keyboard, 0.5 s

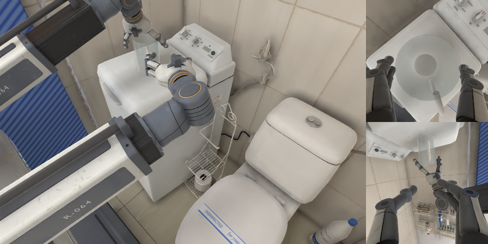R -47 357 530, -30 23 93, -95 -5 -30, 39, tips 0 -29 146, 12 28 147, -12 27 147. L -137 455 774, 9 89 44, 99 -4 -13, 126, tips 0 76 146, 12 -74 146, -12 -74 147. Camera 1418, 1 76 65, 100 -1 0

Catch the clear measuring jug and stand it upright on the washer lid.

L> a1 r50 s5
